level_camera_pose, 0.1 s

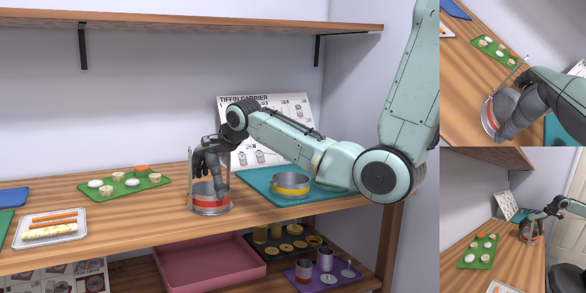R -34 362 930, -5 100 7, -53 -9 84, 115, tips 20 -15 147, 27 129 147, 5 129 148, -17 128 144. Base. Camera 433, 0 26 97, 100 -1 0
R492591483495600507447491584115t500500500i500500500m500500500r500500500 B500500500

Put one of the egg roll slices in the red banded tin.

R491587483496600507447492584115i500499500
